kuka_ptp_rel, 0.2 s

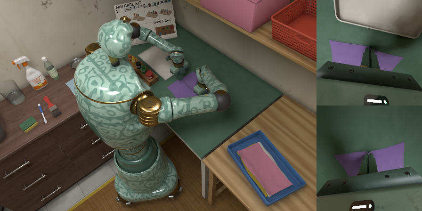R joints 87 27 -105 93 -125 82 -44, 482 -114 28, 0 3 -100, -100 2 0, 3. L joints 88 26 -108 89 -121 77 -46, 489 112 14, 0 -4 -100, 100 -2 0, 3. Torso joints 302. Base. Camera -168 -833 1237, 27 56 -79, 80 -59 -14

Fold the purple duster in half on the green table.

R: PTP_REL {A1 0.01, A2 0.03, A3 0.00, A4 0.06, A5 -0.02, A6 0.00, A7 0.03}
R: GRIP(2.6)
L: PTP_REL {A1 0.02, A2 0.16, A3 -0.04, A4 0.34, A5 -0.13, A6 0.00, A7 0.21}
L: GRIP(3.0)
